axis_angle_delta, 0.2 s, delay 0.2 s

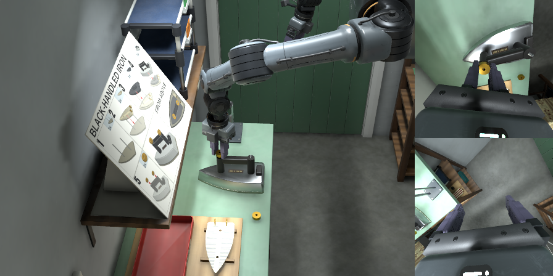R 245 -370 1021, 27 0 -96, -47 -87 -13, 94. L 482 130 932, 0 0 -100, -88 47 0, 25. Base. Camera 325 1468 2178, 11 -74 -66, -99 -9 -6

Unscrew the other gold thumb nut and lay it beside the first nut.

right position: 0.0 0.0 0.0
left position: 0.0 0.0 0.0; rotation: -0.01 0.01 1.00 54.4; gripper: 0.0
